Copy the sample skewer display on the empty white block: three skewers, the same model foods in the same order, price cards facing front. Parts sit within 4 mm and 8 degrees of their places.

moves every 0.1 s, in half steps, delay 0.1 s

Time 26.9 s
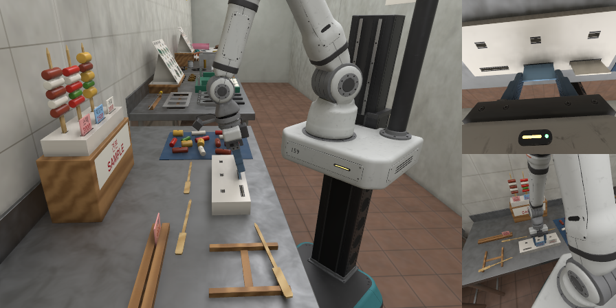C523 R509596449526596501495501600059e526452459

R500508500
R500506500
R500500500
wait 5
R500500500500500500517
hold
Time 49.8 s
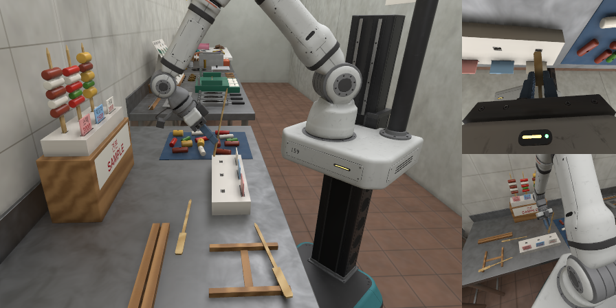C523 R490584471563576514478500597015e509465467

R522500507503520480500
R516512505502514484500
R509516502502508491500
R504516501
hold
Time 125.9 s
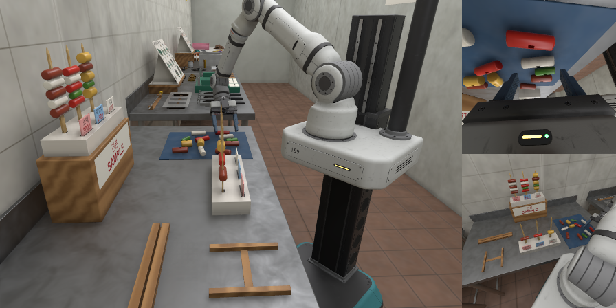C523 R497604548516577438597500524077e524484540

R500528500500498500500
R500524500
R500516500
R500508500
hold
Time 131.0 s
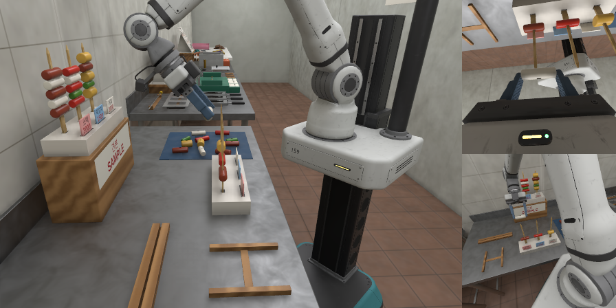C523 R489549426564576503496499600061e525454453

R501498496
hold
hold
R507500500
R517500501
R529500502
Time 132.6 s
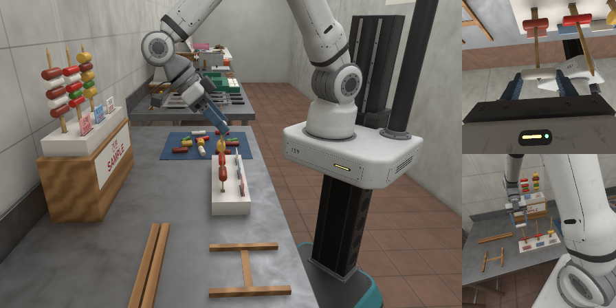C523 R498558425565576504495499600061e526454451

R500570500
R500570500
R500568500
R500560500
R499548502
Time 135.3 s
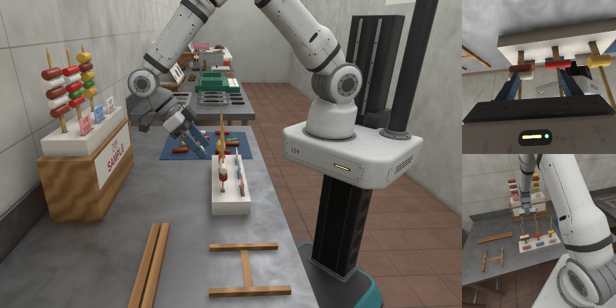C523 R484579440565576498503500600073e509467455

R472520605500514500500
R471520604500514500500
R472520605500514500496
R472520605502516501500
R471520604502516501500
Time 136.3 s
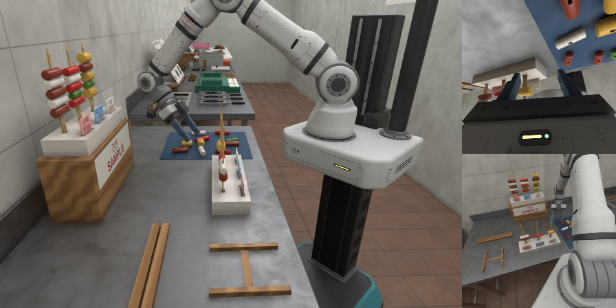C523 R469590496561576480531500595069e498479491

R471520604500516500495
R472520605502516501500
R472520602502514501500
R472520599500514500500
R474524593500514500500
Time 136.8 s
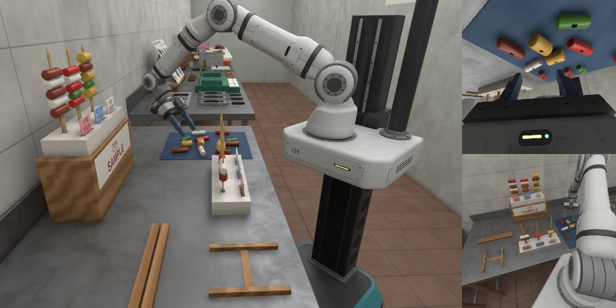C523 R461596524558576471544501590064e495493509

R480528575500510500497
R486530555502508501497
R491528528
R496520512
R499510502500500500500
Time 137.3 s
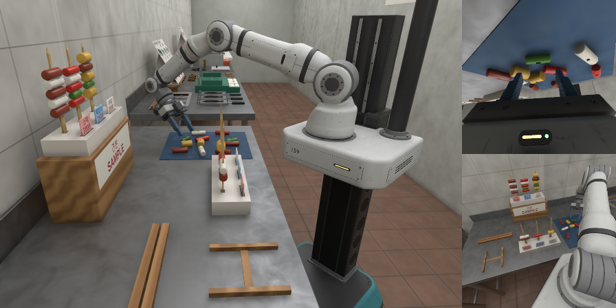C523 R457603539555576467551501586061e494508520

hold
R500500500
R500500500
R500502500
R500506500
R500512500
R498520499
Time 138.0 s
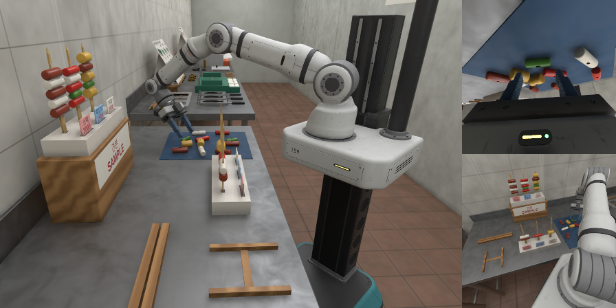C523 R457604539555576467551501586061e493510521

R498526499
R500522500503498500500
R499514502
R500506500500500500500
hold
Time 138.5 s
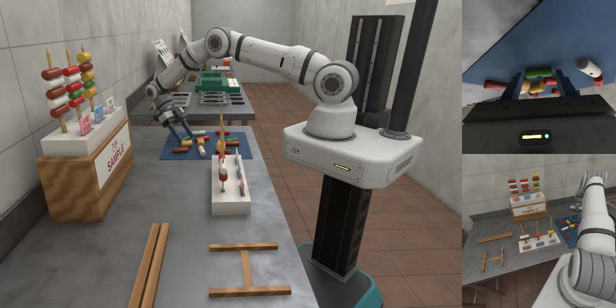C523 R456609539556577468551499586061e492514521

hold
R500500500
R500500500500500500481
hold
hold
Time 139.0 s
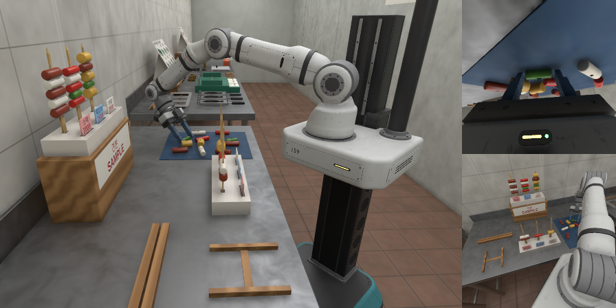C523 R456610539556576467551500586053e492514521

hold
hold
hold
R500488500500500500493
R501476498
R503458490500498500500
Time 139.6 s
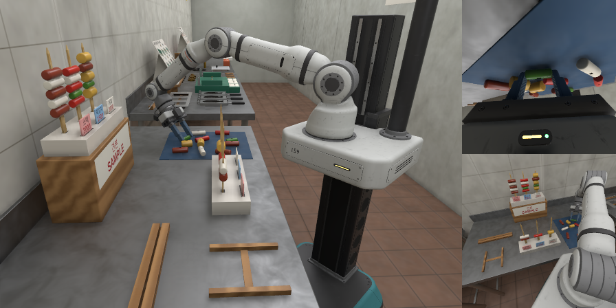C523 R456608539556576467551500586047e493514521

R508444476500496500500
R517438455500492500500
R526440434500488500500
R528444418500484500500
R531446410498482499500
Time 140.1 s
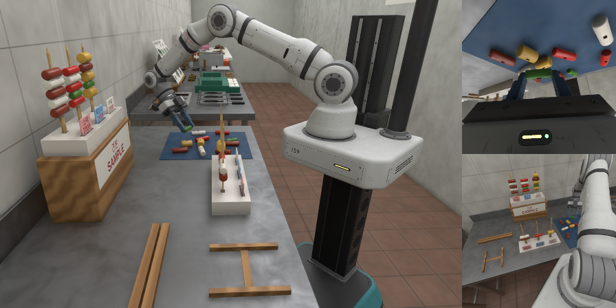C523 R461594528557577472544500590047e495497514

R533448407500482497500
R533448407500484500500
R533448407500484500500
R532448409498484499500
R531448408498484499500
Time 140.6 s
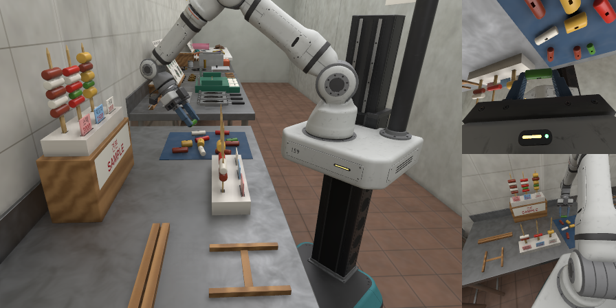C523 R470580503561577482529499596047e502476497

R532448406498484499500
R533448407500482497500
R533448407500482497500
R531448408500484500500
R531448408500484500500
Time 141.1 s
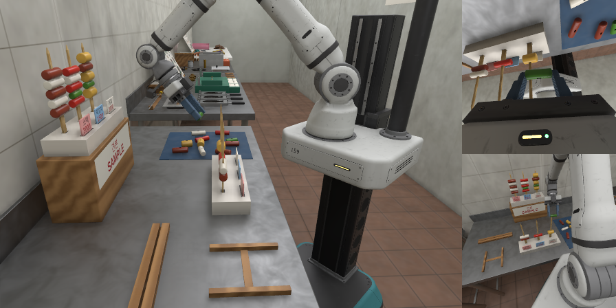C523 R478566478564576492513499599047e511463480

R532448409498484499500
R532450409498484499500
R530452415498486499500
R526458424498486499500
R519470446498490499500
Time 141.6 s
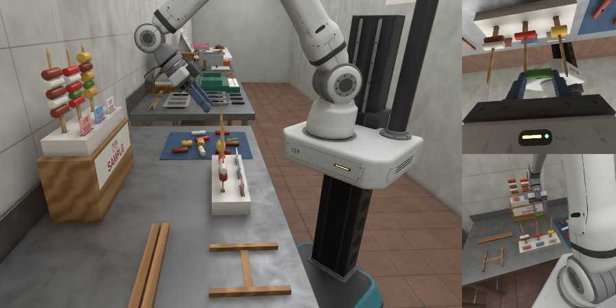C523 R487553455565576501499499600047e522454466

R510482467500494500500
R505490486
R501496496
hold
hold
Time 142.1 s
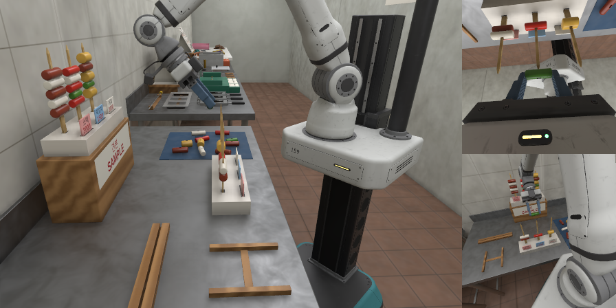C523 R489549448565576504494499600047e526452462

R507500500
R517500501
R530500500
R534502501498500499500
R529504502
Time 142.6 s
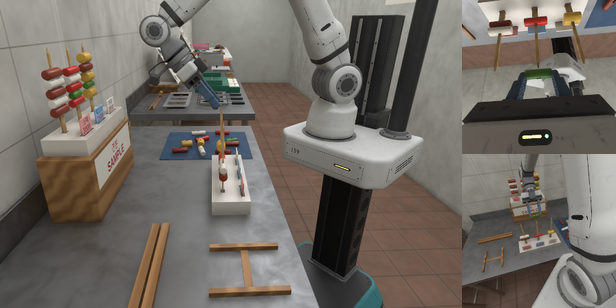C523 R493549448565576504494499600047e528451463

R519508502
R510512500
R503518500
R500524500
R500532500
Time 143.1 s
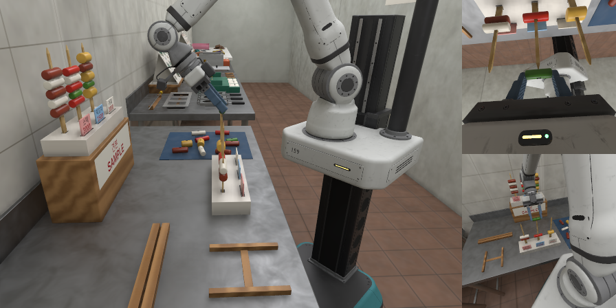C523 R497553448565576504494500600047e530450463

R500546500
R500558500
R499568502
R497570500
R500572500
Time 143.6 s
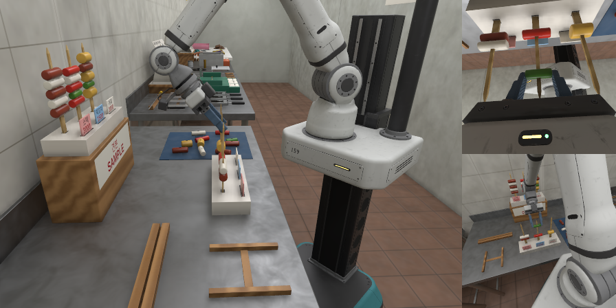C523 R497567449565576504494500600047e522455461

R500570500
R500560500
R500546500
R502530501
R500516500
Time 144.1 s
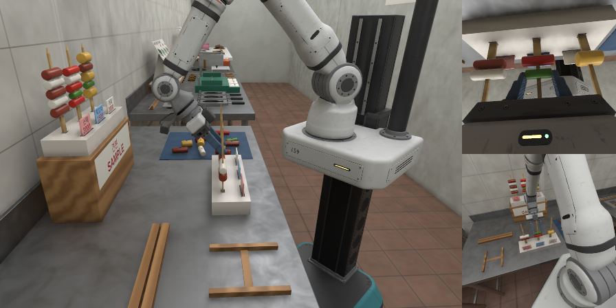C523 R497583449565576504494500600047e512463459

hold
R500500500
hold
hold
R500498500500500500515
hold
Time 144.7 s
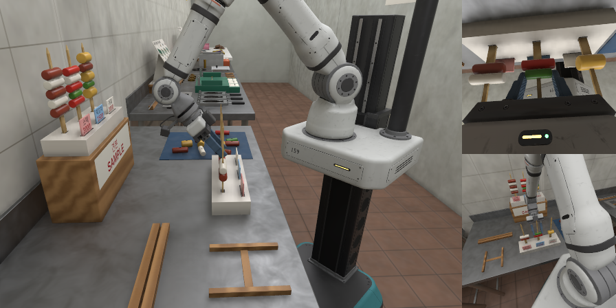C523 R497585449565576504494500600047e511464459

hold
R500500500
hold
hold
R492494501
R480486500500502500500
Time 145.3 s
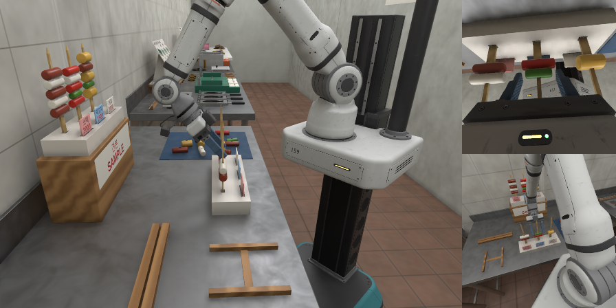C523 R497584449565576504494500600062e511464459

R465476503
R449472511500506500500
R437480527500514500500
R433492544500520500500
R447506563500526500500
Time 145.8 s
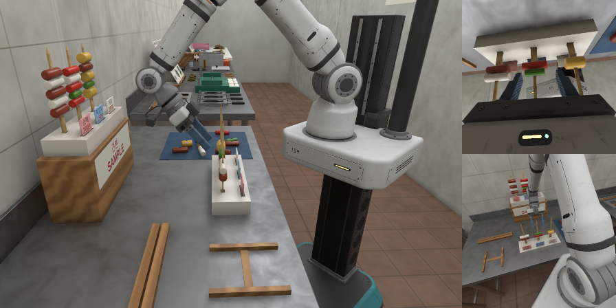C523 R484579452565576499502500600062e509465462

R466516574500532500500
R493520585500536500500
R513520588502538501500
R529520590502538501500
R533522591502538501500
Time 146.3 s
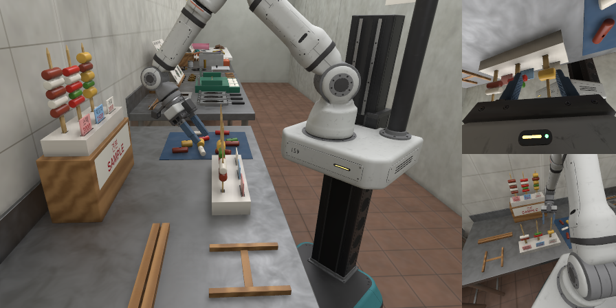C523 R480583474561576478533500594062e505469479

R535522592500538500500
R536520591500538500500
R533520591502538501500
R533522591502538501500
R533522591500536500500
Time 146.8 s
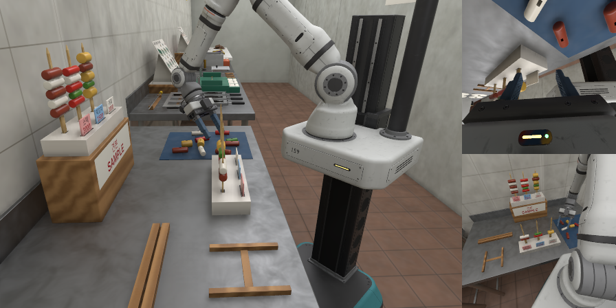C523 R489589498549576458565500576062e510468500

R534522594500536500500
R534520594502538501500
R532520593502538501500
R532522590502536501500
R530526586501534498500
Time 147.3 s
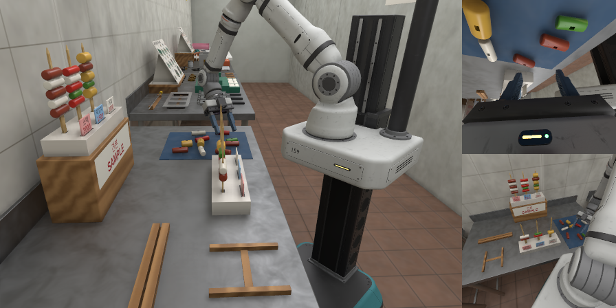C523 R498595523531576443587501549062e518472521

R524528571501528498500
R517532551500520500500
R508528526502510501500
R503520510
R500510503
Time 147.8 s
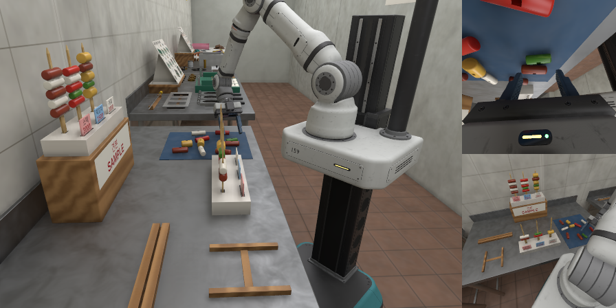C523 R503602537520577439595500531062e524478535

R500504500500500500500
R500500500
hold
R500500500
R500504500
R500512500501502498500
R500520500
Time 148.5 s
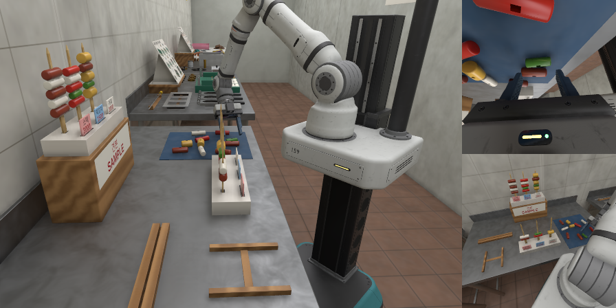C523 R503604538520577439595500531062e524480536

R500524500
R500522500
R500516500
R500508500
hold
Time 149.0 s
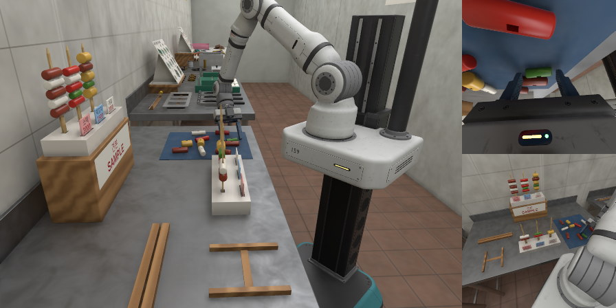C523 R503609538520577439595500530062e522483538

hold
R500500500500500500480
hold
hold
hold
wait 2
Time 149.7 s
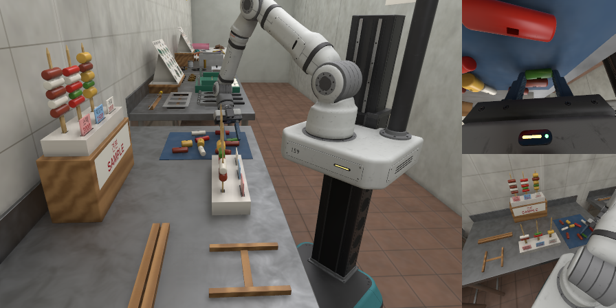C523 R503609538520577439595500530048e522484538

hold
R500498500500500500493
hold
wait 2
R501490498
R501476498
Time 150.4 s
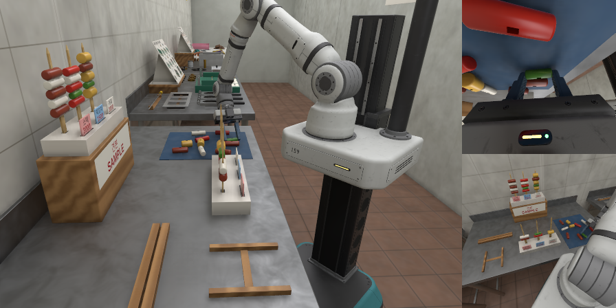C523 R503609538520577439595500530047e522484538

R498458493500496500500
R493444482500490500500
R487440465498482499500
R483440449498474499500
R481444440500466500500
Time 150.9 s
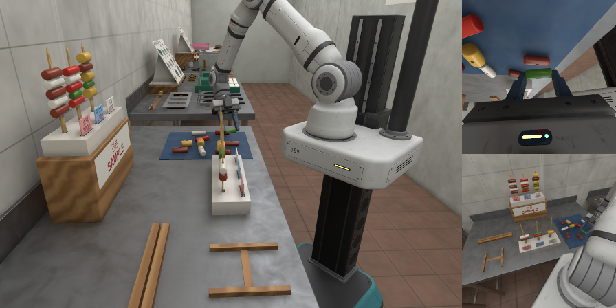C523 R501596532526577441592499539047e523475531

R478446433500462500500
R478448430498462499500
R477450432498462499500
R477450432498462499500
R477448432500462500500
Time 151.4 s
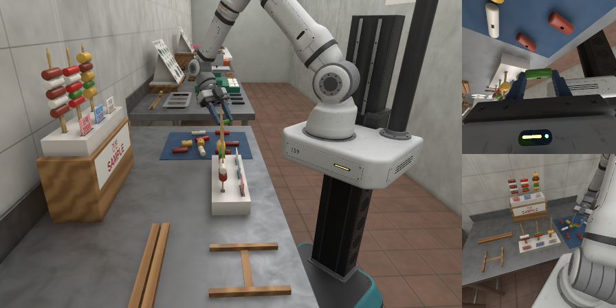C523 R495582514545577454573499569047e519465513

R476448433500462500500
R476448433498462499500
R476450433498462499500
R476450433500464500500
R476448433500464500500
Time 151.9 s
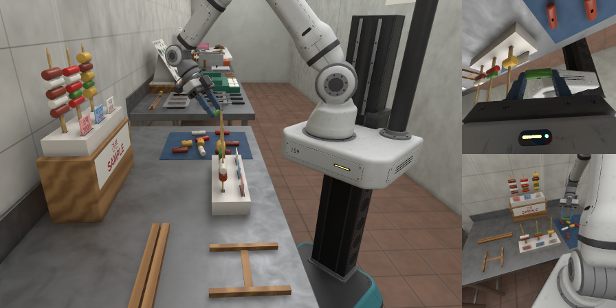C523 R489568496558576473544499590047e518459494

R477448435498462499500
R481450435498462499500
R493450437500462500500
R507452442500466500500
R515458448500470500500
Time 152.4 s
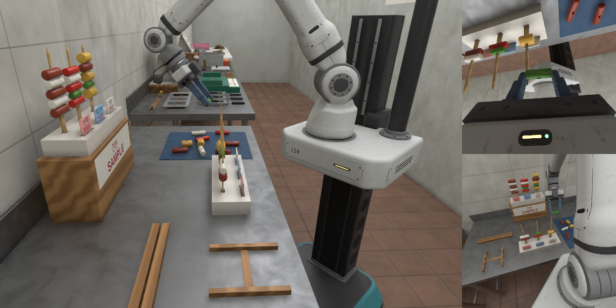C523 R484555479564577495510499600047e521455479

R515470464500478500500
R510482477498486499500
R504492491
hold
hold
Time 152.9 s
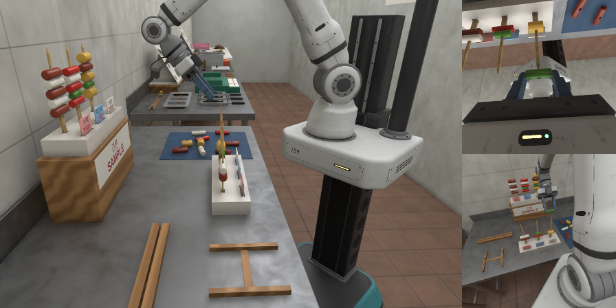C523 R487549472565576504495500600047e526451472

R507500500
R517500501
R527500501
R534500501
R530504500502498501500
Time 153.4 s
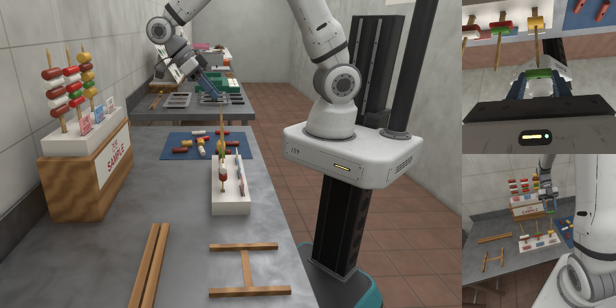C523 R491549472565576503495500600047e528450472

R521508499
R510512500500500500500
R502516501
R500522500
R500528500
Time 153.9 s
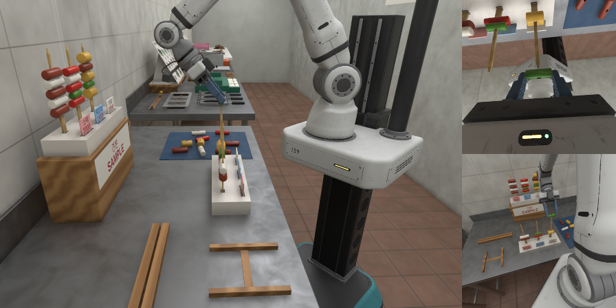C523 R495552472564576504495499600047e530449472

R500540500
R500554503
R500564500
R500568500
R500568500
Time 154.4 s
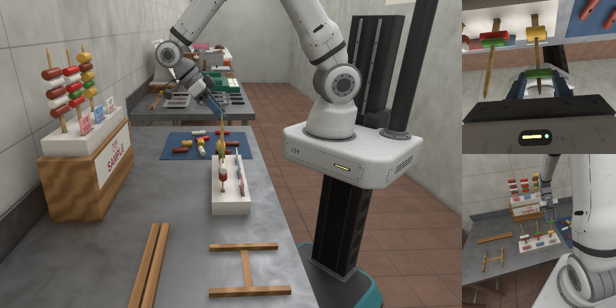C523 R495566472565576504495499600047e523453472

R499568502
R500558500
R500546500
R502528501
R502514501
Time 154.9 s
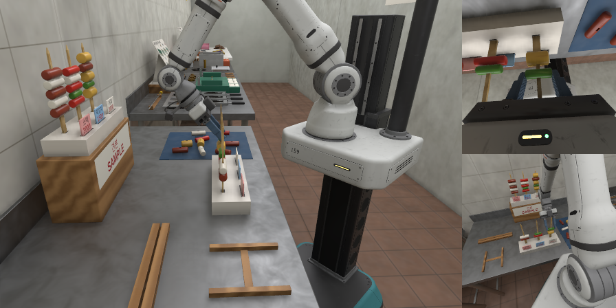C523 R495581472565576504495499600047e513461472

R500504500
hold
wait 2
R500500500500500500515
hold
hold
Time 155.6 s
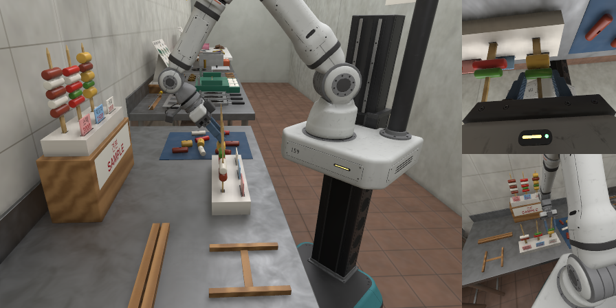C523 R495582472564576504495499600048e512462472

hold
hold
hold
R493492500
R483486499
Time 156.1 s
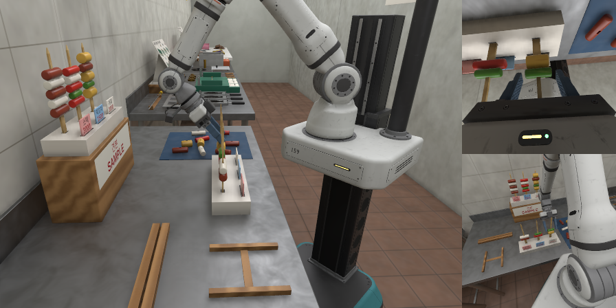C523 R495582472564576504495499600062e512462472

R467478500500502500500
R455474503500506500500
R454480510500514500500
R459490517499520502503
R466504524499528502500
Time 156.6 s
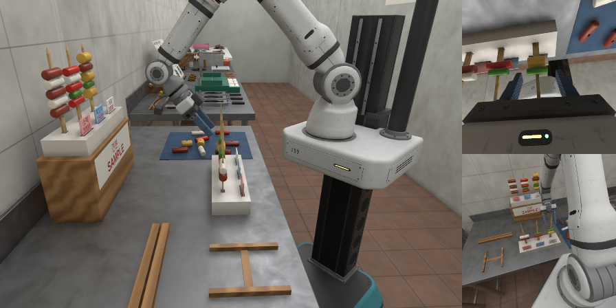C523 R485577473564577499502499600062e511463473

R470514530500534500500
R473520532500538500500
R474522533500538500500
R474520533500538500500
R473520532500536500500
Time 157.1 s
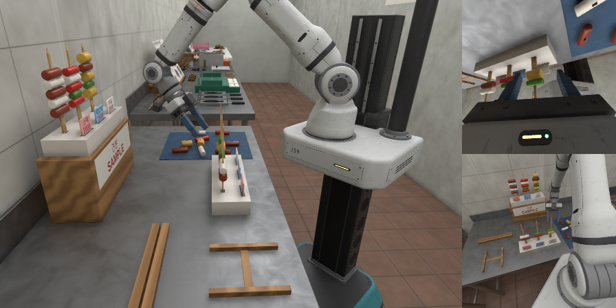C523 R477581482561577479534499594065e506468483

R472520534499536502500
R473522532499538502504
R472520534500538500500
R472520534500538500505
R472520534499538502500
